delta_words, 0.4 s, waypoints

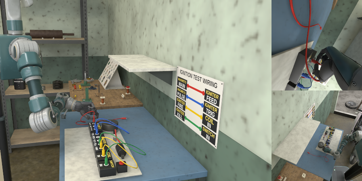R -219 507 1336, 66 34 -66, 69 7 72, 1, tips 18 35 106, 19 57 107, 7 45 62, -10 43 56, -22 42 51. Base. Camera 584, 0 25 97, 100 -2 0

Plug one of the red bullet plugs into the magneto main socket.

R left 1 down 10 near 1 tipaway 0 close 1t502518490i502483489m500500500r500500500l500500500
